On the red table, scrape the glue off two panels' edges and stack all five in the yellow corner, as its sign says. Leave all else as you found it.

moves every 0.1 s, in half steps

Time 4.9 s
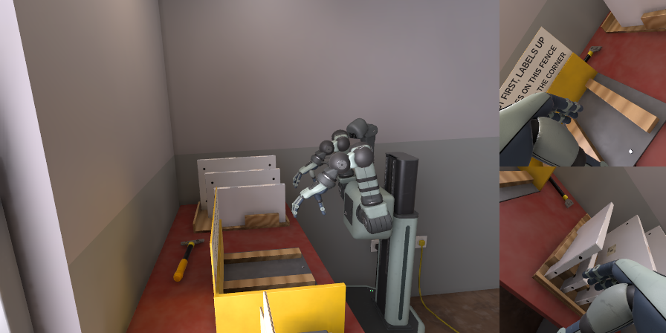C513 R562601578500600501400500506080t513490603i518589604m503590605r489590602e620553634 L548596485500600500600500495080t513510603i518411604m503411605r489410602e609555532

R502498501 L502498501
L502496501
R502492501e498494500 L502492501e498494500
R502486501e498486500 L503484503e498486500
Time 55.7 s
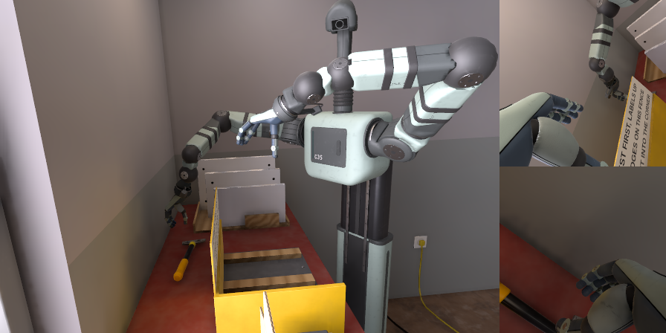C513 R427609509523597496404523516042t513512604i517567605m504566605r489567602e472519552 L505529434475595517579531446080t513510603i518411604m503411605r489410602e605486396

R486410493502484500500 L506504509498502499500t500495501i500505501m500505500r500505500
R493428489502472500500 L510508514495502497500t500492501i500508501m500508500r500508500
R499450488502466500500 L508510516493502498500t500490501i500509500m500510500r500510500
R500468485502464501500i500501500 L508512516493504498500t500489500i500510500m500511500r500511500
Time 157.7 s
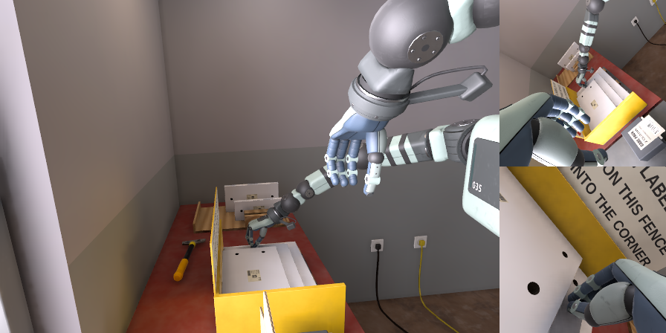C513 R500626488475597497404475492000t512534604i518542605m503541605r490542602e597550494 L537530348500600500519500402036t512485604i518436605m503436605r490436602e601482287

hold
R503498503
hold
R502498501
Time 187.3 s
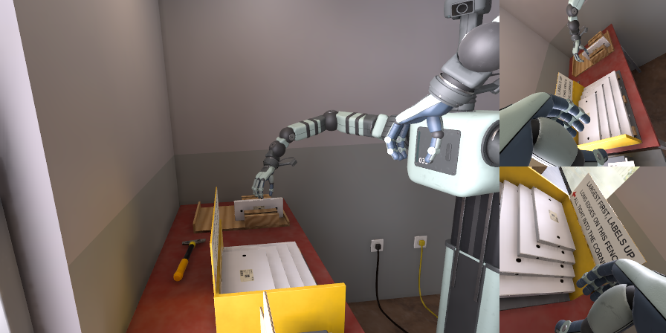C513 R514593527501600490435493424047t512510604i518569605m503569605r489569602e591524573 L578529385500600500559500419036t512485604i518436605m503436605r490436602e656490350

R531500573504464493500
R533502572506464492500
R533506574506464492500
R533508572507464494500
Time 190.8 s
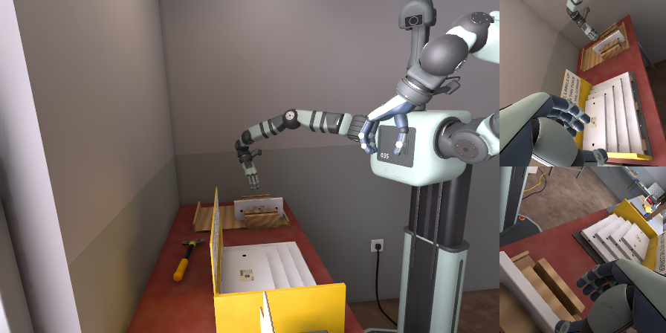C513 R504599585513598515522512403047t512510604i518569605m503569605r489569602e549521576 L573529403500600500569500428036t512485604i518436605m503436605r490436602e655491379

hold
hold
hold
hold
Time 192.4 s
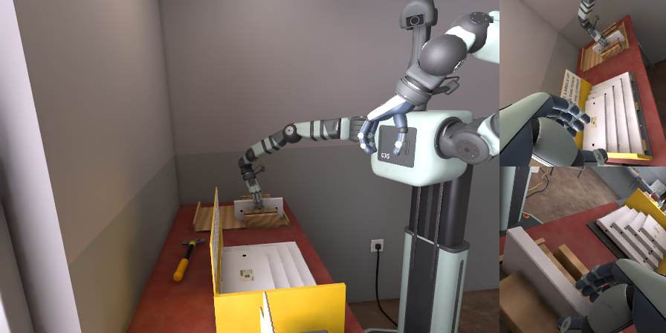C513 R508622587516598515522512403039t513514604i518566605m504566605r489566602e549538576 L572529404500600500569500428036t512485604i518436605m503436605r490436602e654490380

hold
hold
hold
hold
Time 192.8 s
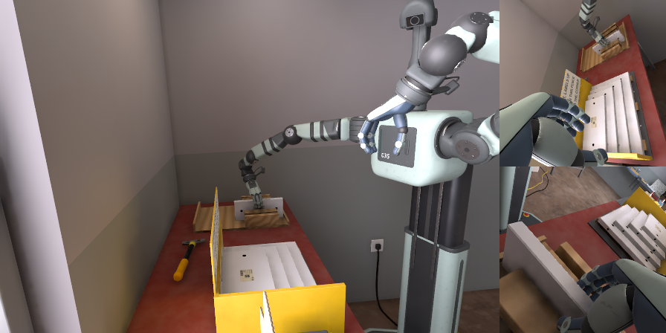C513 R508624587516598515522512403040t513513604i518566605m504566605r489566602e549539576 L572529404500600500569500428036t512485604i518436605m503436605r490436602e654490380

hold
hold
R501496498
hold
R502496500
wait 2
Rt500502500i500497500m500498500r500497500
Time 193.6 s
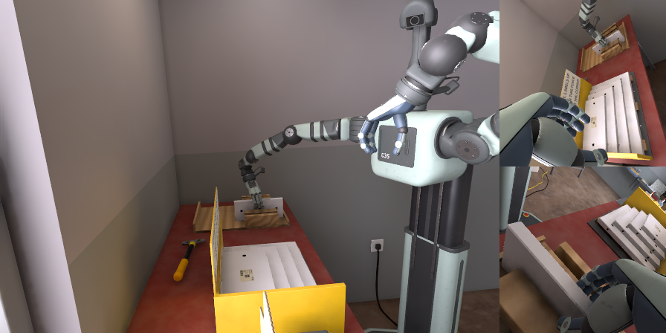C513 R508623587516598515522512403040t513514604i518566605m504566605r489566602e549539576 L572529404500600500569500428036t512485604i518436605m503436605r490436602e654490380

Rt500505500i500495500m500495500r500495500
Ri500495500r500495500
Rt500504500i500495500m500495500r500495500
Rt500503500i500495500m500495500r500494500
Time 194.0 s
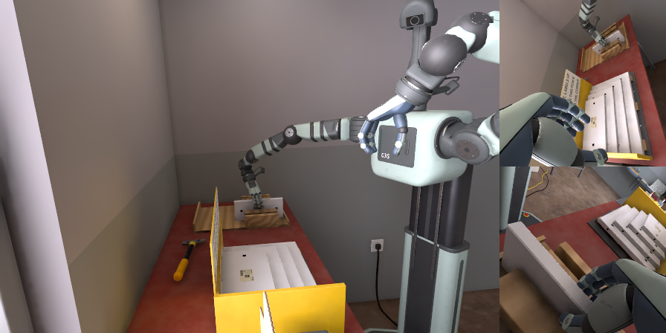C513 R508623587516598515522512403029t513518604i518559605m504560605r489560602e549539576 L572529404500600500569500428036t512485604i518436605m503436605r490436602e654490380

Rt500503500i500495500m500495500r500495500
Rt500503500i500495500m500495500r500494500
Rt500503500i500495500m500495500r500494500
Rt500504500i500494500m500495500r500494500
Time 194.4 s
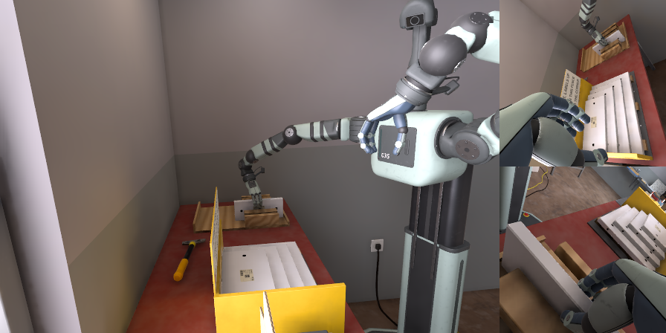C513 R508623587516598515522512403019t513521604i518553606m504554605r489553602e549539576 L572529404500600500569500428036t512485604i518436605m503436605r490436602e654490380

Ri500494500m500495500r500494500
Rt500499500i500494500m500495500r500494500
Ri500499499m500495500r500494500
Rm500495500r500494500
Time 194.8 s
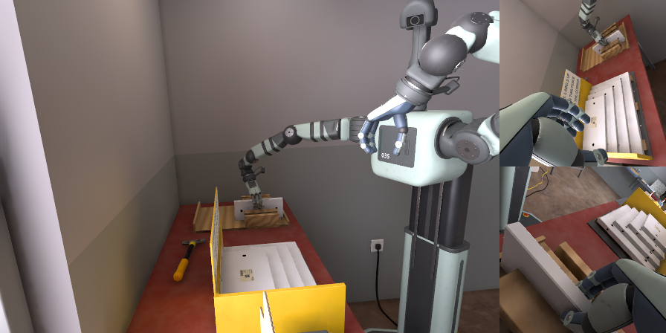C513 R508623587516598515522512403016t513520604i518550606m504549605r489546603e549539576 L572529404500600500569500428036t512485604i518436605m503436605r490436602e654490380

Rt500502500i500499499m500499500r500498499
Rt501514497i499491498m500498498r501497499
Rt502527491i499484495m500494497r501495498
Rt504536483i499478490m500490494r501493497
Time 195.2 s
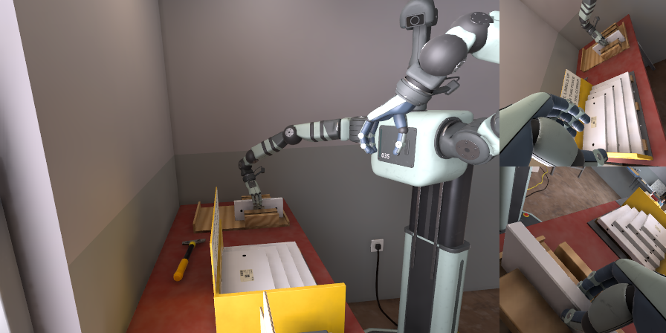C513 R508623587516598515522512403013t513523604i518549606m503548605r489546603e549539576 L572529404500600500569500428036t512485604i518436605m503436605r490436602e654490379

hold
R502490500t504535483i499478489m501490495r501493497
R502470500
R502444500t504535483
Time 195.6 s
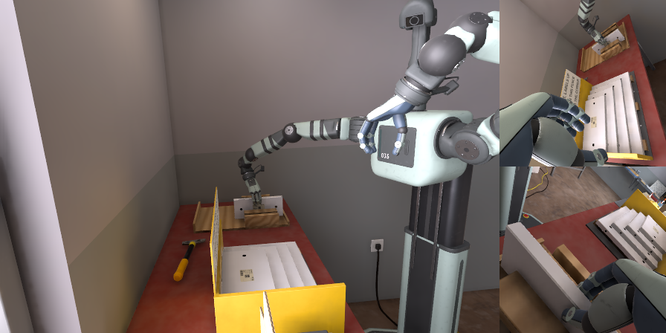C513 R507620587516598515522511403012t513523604i517548605m504547605r489545603e549537577 L572529404500600500569500428036t512485604i518436605m503436605r490436602e654490380

R504416499
R505408488500504502500
R504424458500512502500
R500448428500522500500
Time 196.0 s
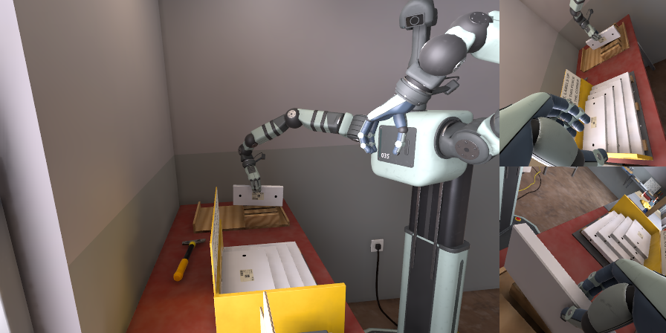C513 R507604581516598514516512402012t515523604i517549606m504547605r489544602e551521579 L572529404500600500569500428036t512485604i518436605m503436605r490436602e654490379

R498474405498528500500
R497490393498532500500
R499494391498532500500
R499494391497532503500t501535483i499477489m500491496
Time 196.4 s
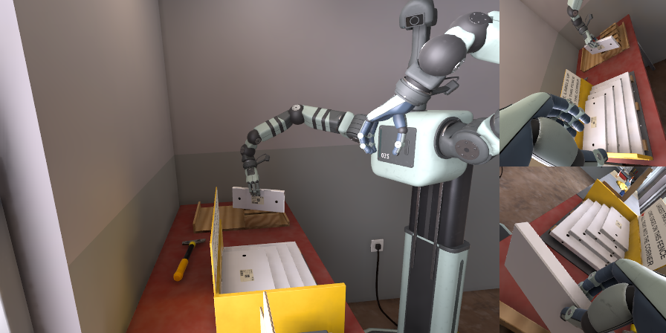C513 R506602558518598509492511401011t515523604i517549606m504547605r489544602e556517585 L572529404500600500569500428036t512485604i518436605m503436605r490436602e654490380

R501494390497532503500
R501496399496530501500
R499496416496526501500e496516499
R499496440498518500500
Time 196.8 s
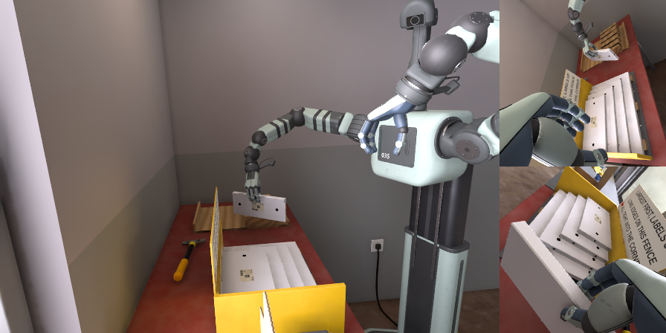C513 R506602537518598503472508404012t515523604i519549606m504547605r489544603e557520587 L572529404500600500569500428036t512485604i518436605m503436605r490436602e654490380

R503496470
hold
hold
Rt500535483
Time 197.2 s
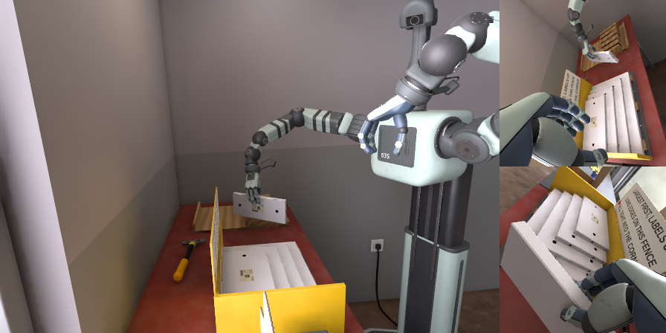C513 R506602535518598503470508405012t515523604i519549606m504547605r489544603e557520587 L572529404500600500569500428036t512485604i518436605m503436605r490436602e654490379

hold
R502498501500502502500
hold
R502498501500500500500
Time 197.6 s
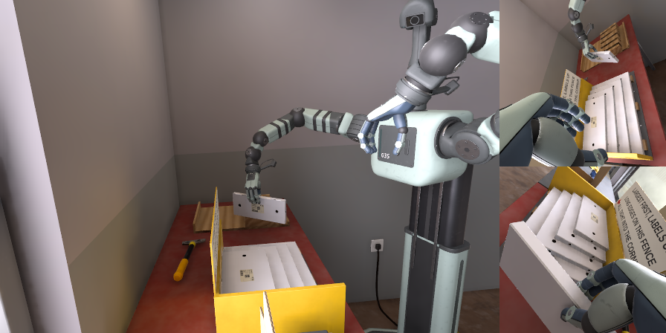C513 R506602535517598503469508405012t514523604i519548606m504547605r489544603e557520587 L572529404500600500569500428036t512485604i518436605m503436605r490436602e654490379

hold
hold
hold
R498490468500510500500
R495486433499520502500
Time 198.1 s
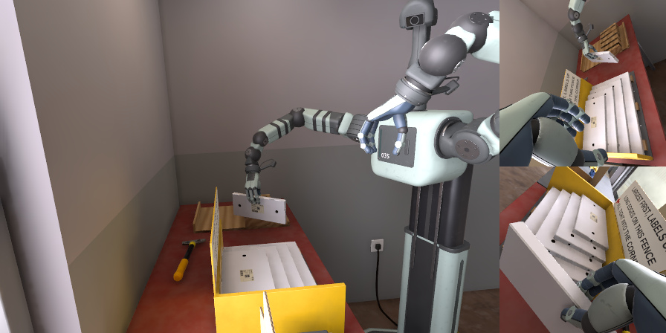C513 R505602533518598502466508406012t514523604i519548606m504547605r489544603e557520586 L572529404500600500569500428036t512485604i518436605m503436605r490436602e654490379

R494484411499526502500
R491482399498530500500
R492480395498530500500
R492480395497530503500t499535483i497477488m500492496r502493497
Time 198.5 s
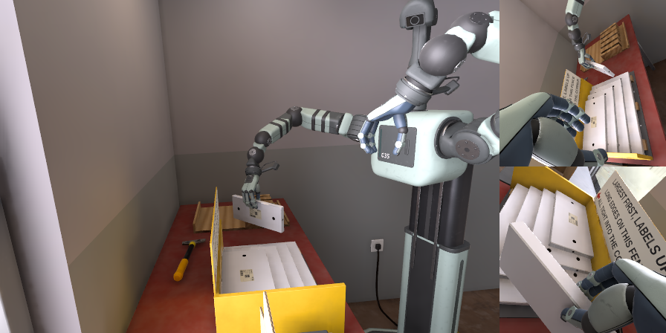C513 R503599512517599498447507415012t514523604i519548606m504547605r489544603e551519579 L572529404500600500569500428036t512485604i518436605m503436605r490436602e654490379

R490482397497532503500
R490480397497532503500e469496434
R492480397499532502500e468498424
R492480397498532500500
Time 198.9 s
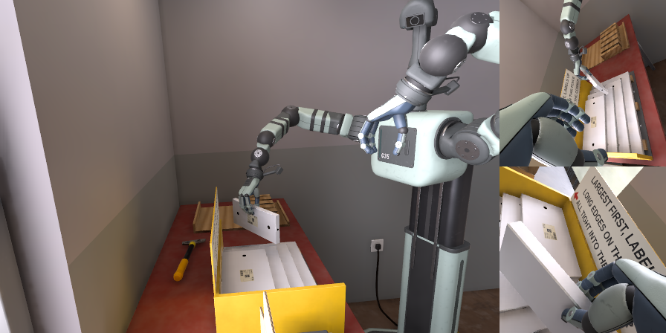C513 R500595489513599492429504430012t513523604i519548606m504547605r490545603e545517565 L572529404500600500569500428036t512485604i518436605m503436605r490436602e654490380

R491482399496530501500
R490482397497532503500
R493482399499532502500
R493480399498532500500
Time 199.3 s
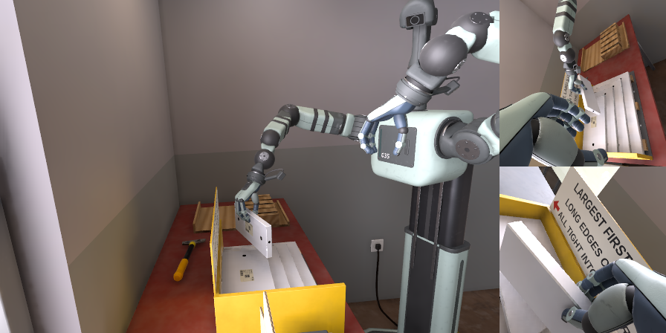C513 R497592466510599488414502449012t513523604i519548606m504547605r490545603e541515543 L572529403500600500569500428036t512485604i518436605m503436605r490436602e654490379

R491480399498532500500
R491482401499530502500
R494488403497530503500
R494500411497528503500
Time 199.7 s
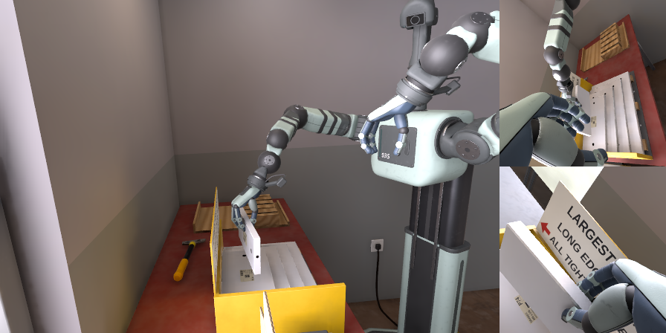C513 R494589443505599484405500470012t513523604i519548606m504547605r490545603e544517517 L572529403500600500569500428036t512485604i518436605m503436605r490436602e655490379

R496528445498518500500
R499550480
R499546502500502502500e502544483
R500530506e502530493
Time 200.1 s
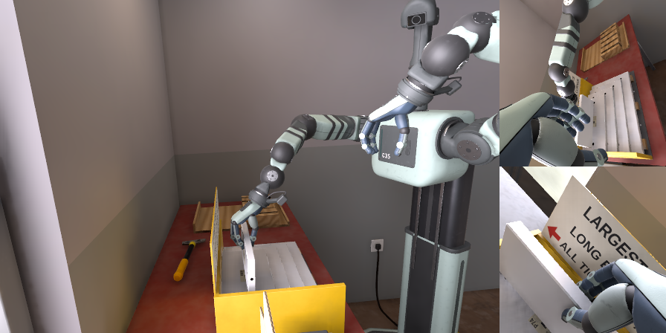C513 R494598435504599484402500478012t513523604i519548606m504547605r490545603e547525505 L572529403500600500569500428036t512485604i518436605m503436605r490436602e654490380

R500524508
R505520503499500502500
R517510504499502513500t501534484i497476488
R530504505497502521500
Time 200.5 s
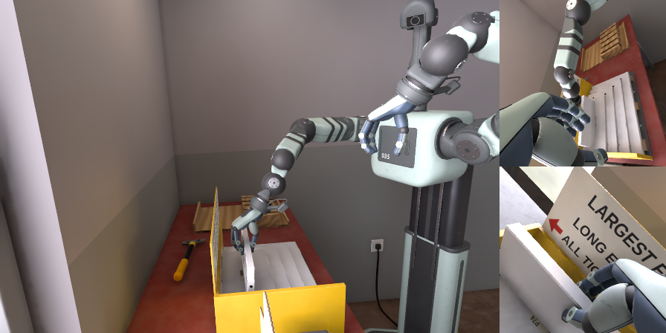C513 R494602435499599483402495479012t513523604i519548606m504547605r490545603e547527506 L572529403500600500569500428036t512485604i518436605m503436605r490436602e655490380

R539506507495500530500
R543508508496500534500
R545512507497500536500
R545516505497498538500
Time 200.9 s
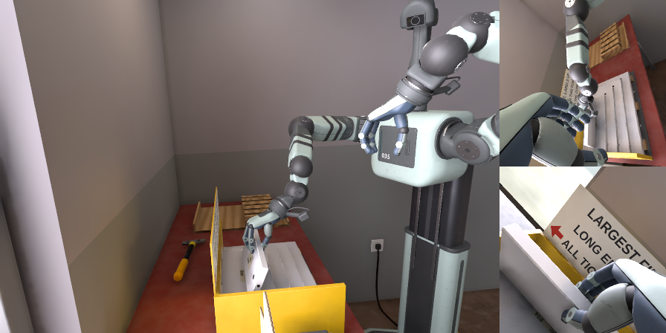C513 R501602436474595480407470480012t512522604i518547606m504547605r490545603e546526507 L572529403500600500569500428036t512485604i518436605m503436605r490436602e654490380

R543522508499498535500
R541526508499498535500e511542477
R539532507499498535500t502536483m500493497r500493497e512556476
R539538507499496535500t501528490i498482492m500495498r500495498
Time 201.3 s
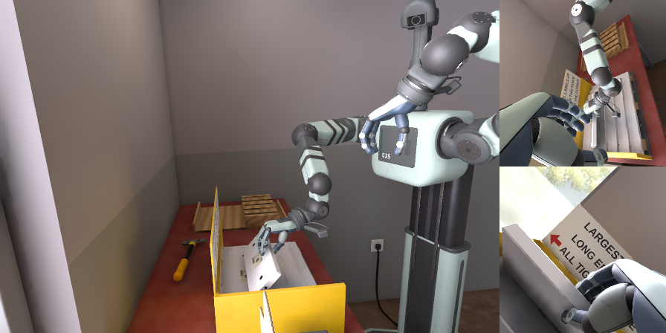C513 R508605437448583478420444479012t512522604i518547606m503547605r490545603e549534503 L572529403500600500569500428036t512485604i518436605m503436605r490436602e654490380

R537544507501496535500t500510498i499494498m500498500r500498499
R533550508502498532500t500499500i501500500m501500500r501500500
R529554507504498530500i501500500r501500500
R524552506506498530500t499501499m500499499r501500500
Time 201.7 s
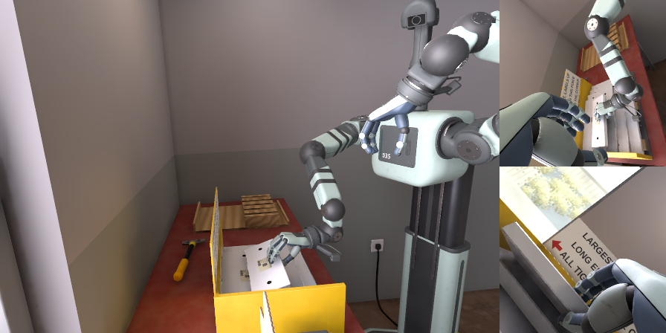C513 R515614437428566477438425477021t513516605i519550607m504550606r490547603e554549497 L572529403500600500569500428036t512485604i518436605m503436605r490436602e654490380

R520538505504498522500i500499499m500499499r500500499
R520526505503500512500t499504499i500501499m500501499r500503499
R526512506t500504499i499506498m500506498r501504498
R536508505t500500499i499509498m500509498r500514499
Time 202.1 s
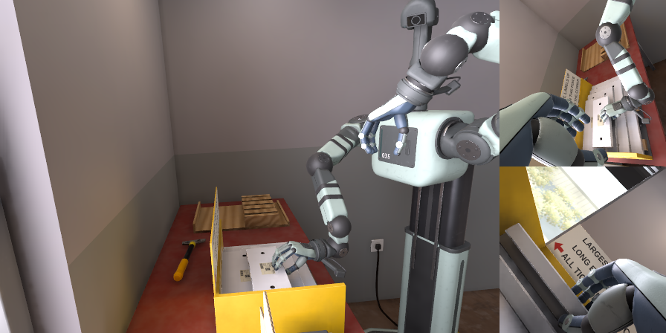C513 R519619438421557478448418475026t512516604i519555606m504555606r490551603e559557495 L572529403500600500569500428036t512485604i518436605m503436605r490436602e654490380

R543504508t500499500i499509498m500509499r500514499
R545500507t500499500i499507498m500505500r500512499
R529500507t500501501i499501500m500500501r500502500
R512498505t500502500i500498501
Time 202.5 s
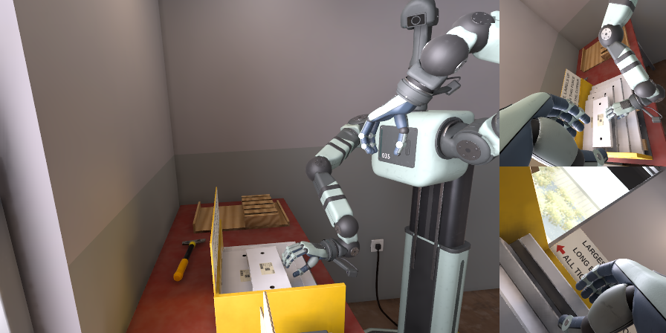C513 R527620438421558478447419475034t512516604i517564604m504562605r490564602e559561497 L572529403500600500569500428036t512485604i518436605m503436605r490436602e654490380

Rt500502500r499497501
R500498502
Rt500501500i500500501m500498500
R502496500500502492500t500504500i500497500m500495500r500496500
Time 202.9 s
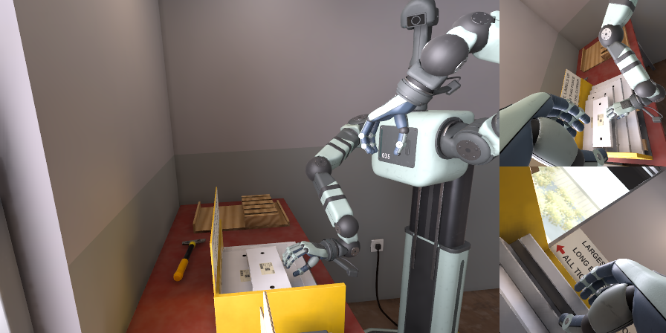C513 R527620438421558478447419475031t513518604i518561605m504560605r489561603e559561497 L572529403500600500569500428036t512485604i518436605m503436605r490436602e654490380

R504494499501508481500i500495500m500495500r500494500
R502492500503512472500t500504500i500494500m500495500r500494500
R503492497502512468500t500504500i500495500m500495500r500494500
R503492497502512468500t500504500i500495500m500495500r500494500
